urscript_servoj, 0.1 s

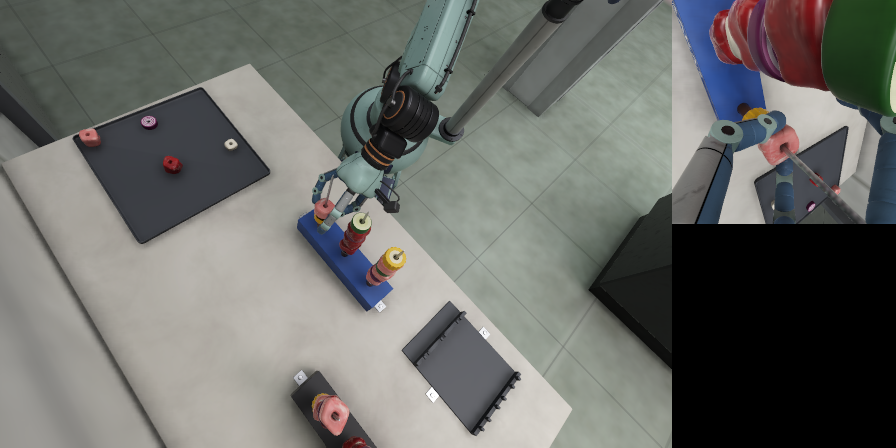R joints -1 -13 119 -31 34 88, 465 -64 153, 50 -27 -83, 29 -84 45, 56, tips 0 -7 146, 50 29 147, -38 23 147. Torso joints 63. Base. Camera 773 -45 743, -44 0 -90, -32 93 16
servoj([-0.0158, -0.2220, 2.0697, -0.5344, 0.5876, 1.5358])
rq_move(154)
set_thumb([0.000, -0.007, 0.146])
set_index([0.050, 0.029, 0.147])
set_middle([-0.038, 0.023, 0.147])
set_torso([0.063])
set_base([0.000, 0.000, 0.0000])

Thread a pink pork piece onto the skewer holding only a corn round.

servoj([-0.0159, -0.2134, 2.0886, -0.5549, 0.5640, 1.5615])
rq_move(180)
set_thumb([0.000, -0.002, 0.144])
set_middle([-0.029, 0.016, 0.145])
